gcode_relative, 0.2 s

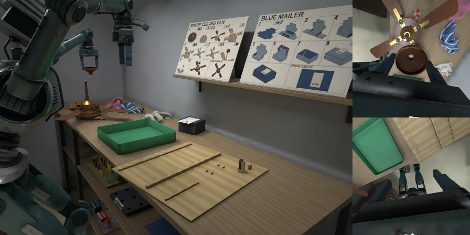R 404 -98 424, 0 0 -100, 0 -100 0, 110. L 338 667 350, 1 0 -100, 98 19 1, 80. Base. Camera 182 -1107 477, 39 88 -26, 92 -40 1

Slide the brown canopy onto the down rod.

T2 G91 G1 X0.0 Y0.0 Z0.0 A0.0 B0.0 C0.0 S69.6
M100 (base) -5.0 13.3 2.3
